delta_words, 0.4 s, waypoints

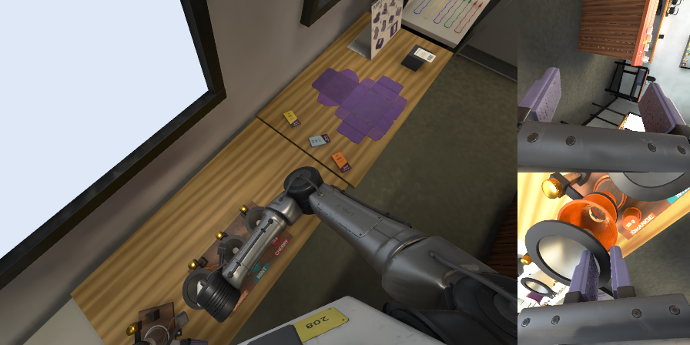R -127 672 -100, -23 97 -4, 97 23 11, 18. L -145 680 -283, 87 45 -20, 38 -87 -32, 94. Base. Head -20 69. Camera 963, 0 93 36, 100 0 0

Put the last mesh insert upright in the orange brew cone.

R right 6 down 37 away 2 tipleft 1 close 3 L right 0 B500500500 E501500
